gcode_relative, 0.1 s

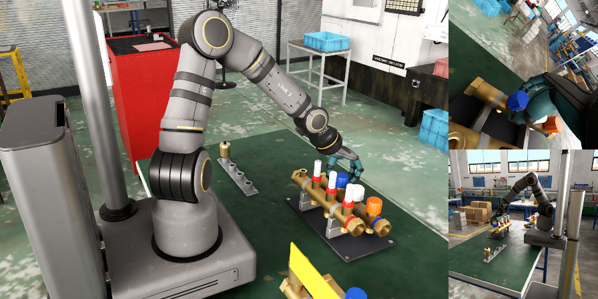R 498 60 97, -1 -1 -100, 98 -19 -1, 44, tips 12 11 105, 20 67 105, 6 68 105. Base. Camera -75 -594 620, 32 83 -46, 93 -37 -4

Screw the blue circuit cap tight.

G91 G1 X0.0 Y0.0 Z0.0 A0.3 B0.0 C4.1 S44.0
